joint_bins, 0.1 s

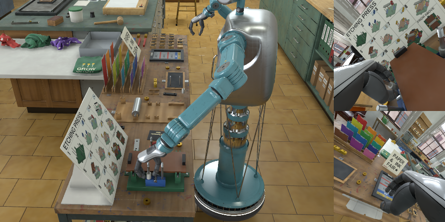R joints -11 54 44 136 65 -94 18, 345 -420 210, 0 0 -100, 100 0 0, 27, tips 14 26 124, 21 68 125, 4 68 125. L joints 67 102 -103 64 147 -27 -49, 259 767 69, -2 2 -100, -92 -39 1, 24, tips 15 -28 124, 24 -66 125, 6 -66 125. Torso joints 351. Base. Camera -79 1668 949, 24 -81 -53, -96 -29 0

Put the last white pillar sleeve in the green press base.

128 128 128 128 128 128 128 73 128 128 128 128 128 128 128 128 128 125 130 134 130 123 127 132 64 128 128 128 128 128 128 128 128 128 128 128 128 128
